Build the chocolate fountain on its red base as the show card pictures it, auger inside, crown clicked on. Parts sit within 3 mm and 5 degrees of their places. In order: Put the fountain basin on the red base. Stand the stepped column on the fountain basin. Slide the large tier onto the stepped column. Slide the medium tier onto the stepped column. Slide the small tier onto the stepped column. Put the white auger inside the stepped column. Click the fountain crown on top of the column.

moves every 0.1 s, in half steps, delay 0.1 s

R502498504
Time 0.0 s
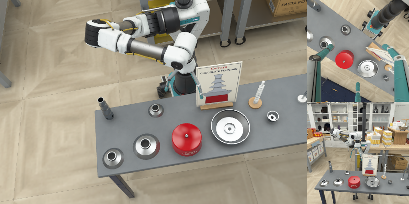C561 R501797433500600500598500521175t500404700i583548700m417548700e415723456

R502494504
R502482504e491506491
R502466504e491500486
R500452504498500501500e490492485
R501438506e493484486
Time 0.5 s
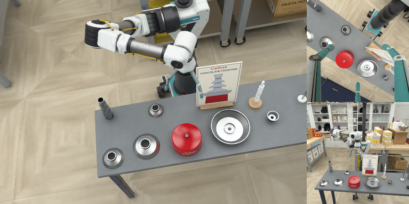C561 R501795433500600500598500521175t500404700i583548700m417548700e414723455

R502434504e495478489
R504438503e496474491
R503444501500500500500e495470494
R503442501e496468495
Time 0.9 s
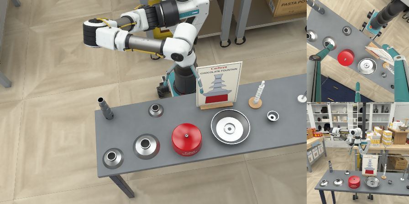C561 R501784433500600500598500521175t500404700i583548700m417548700e414719453

R504446503e496468495
R502448504e496470495
R501450502e495470494
R503448501e495470494
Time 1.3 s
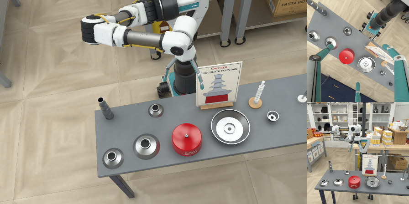C561 R501774433500600500598500521175t500404700i583548700m417548700e415711452

R503448501e497470493
R503450501e496472491
R501450502e497474488
R502454504e496478487
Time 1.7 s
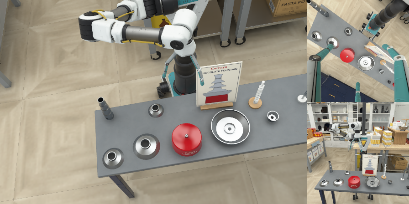C561 R501767433500600500598500521175t500404700i583548700m417548700e415707451

R504464503e495488485
Re499502485
hold
R501496502
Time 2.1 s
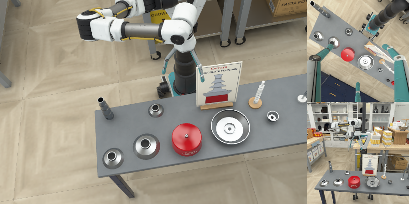C561 R501761433500600500598500521175t500404700i583548700m417548700e415704448

hold
hold
hold
hold
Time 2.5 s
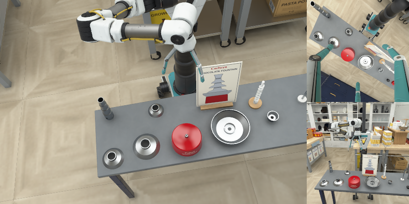C561 R501761433500600500598500521175t500404700i583548700m417548700e415705448

B501503500
B504513500
B508527500
R517498503501500502500 B512541500
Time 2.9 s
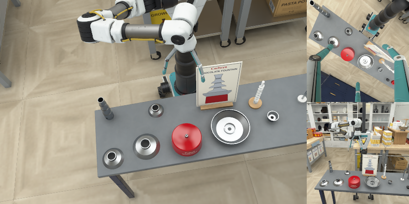C561 R504761432501600500598499521175t500404700i583548700m417548700e422704447

B515551500
R520496506 B516554500
B516551501
B514543501
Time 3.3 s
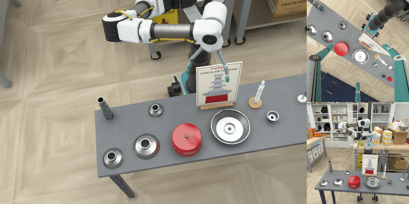C561 R529761431499600500598501521175t500404700i583548700m417548700e442703445

B510532500
B505517500
hold
hold
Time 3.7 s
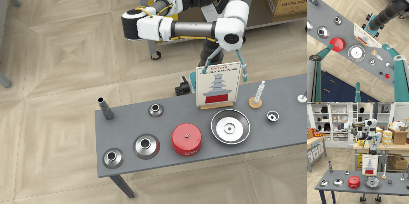C561 R542760430499600500598501521175t500404700i583548700m417548700e453705445

hold
hold
hold
hold
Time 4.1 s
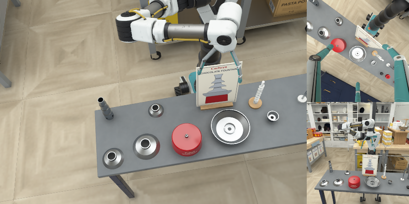C561 R538761429501600500598499521175t500404700i583548700m417548700e453705445

hold
hold
hold
hold
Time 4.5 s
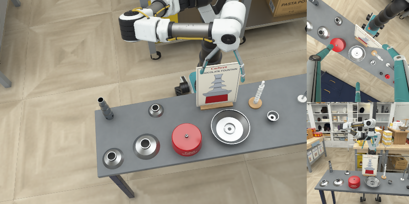C561 R540761430500600500598500521175t500404700i583548700m417548700e455704444

hold
hold
hold
R506516499t500505500i496498500m504498500
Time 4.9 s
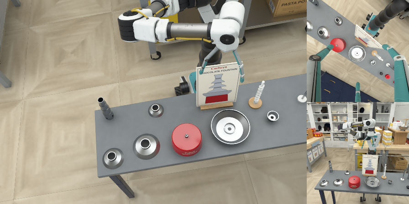C561 R540761430500600500598500521175t500404700i583548700m417548700e454705444

R510536493500498500500t500510500i491495500m509495500
R515566486500496500500t500512500i490494500m510494500
R519590480500492500500t500511500i491494500m509495500
R521610474500490500500t500511500i491495500m509495500
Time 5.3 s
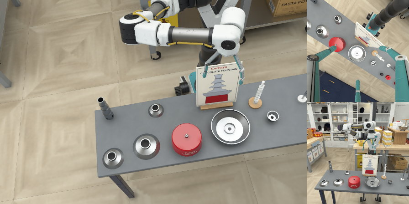C561 R541768428500600500597500522155t500416700i573542700m427542700e455707443

R525620473500490500500t500511500i490495500m509495500
R525626473498488501500t500511500i490495500m509495500
R525628473497486499500t500511500i491494500m509494500e516554474
R525628473497486499500t500511500i491494500m510494500
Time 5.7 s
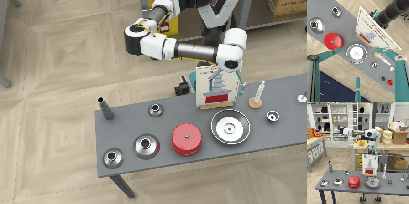C561 R545791422499600500595500530124t500433700i559534700m440535700e459718437

R523628473499486498500t500511500i490494500m510494500
R524628475499486498500t500511500i490495500m510495500
R524630475499484498500t500511500i490495500m510494500
R522630476497484499500t500501500i499500500m501500500
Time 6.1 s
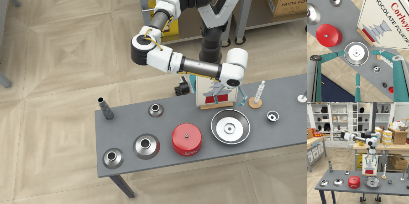C561 R549813417500600501593500538094t500448700i547527700m453527700e463728432

R522628476498486501500t500509499i489493499m511494499
R522628476498488501500t500502500i498499500m502499500e533562482
R520630477499488498500t500504500i497498500m504498500
R519628480499490498500
